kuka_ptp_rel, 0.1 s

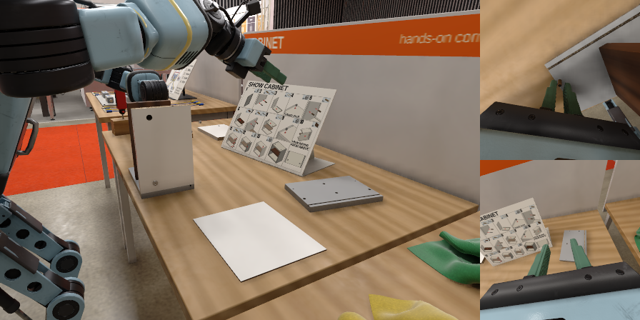R joints 98 77 -66 117 51 -51 46, 592 -388 1083, 86 7 -50, 8 -100 0, 40. L joints 93 16 -90 101 68 -88 41, 415 8 811, 0 0 -100, -71 -70 0, 14. Torso joints 426. Base. Camera 179 -988 1139, 45 83 -33, 88 -48 1

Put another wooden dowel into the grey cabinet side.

L: PTP_REL {A1 0.00, A2 0.04, A3 0.01, A4 0.09, A5 -0.03, A6 -0.03, A7 0.07}
L: GRIP(0.3)
